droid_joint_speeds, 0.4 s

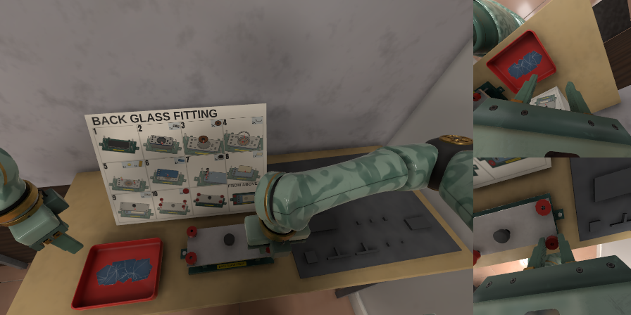R joints 75 33 -93 134 103 -114 -41, 293 -101 75, -1 -1 -100, 0 -100 1, 24. L joints 47 73 -46 133 116 -117 49, 346 317 128, -1 0 -100, 71 71 -1, 56. Torso joints 314. Base. Head -7 49. Camera 153 -9 547, 66 -8 -75, -12 -99 0

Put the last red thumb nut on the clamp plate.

[-0.08, 0.02, 0.00, -0.04, -0.10, 0.04, -0.07, 1.00, 0.00, 0.00, 0.00, 0.00, 0.00, 0.00, 0.00, 0.49, 0.000, 0.000, 0.000, 0.000, 0.00, 0.00]
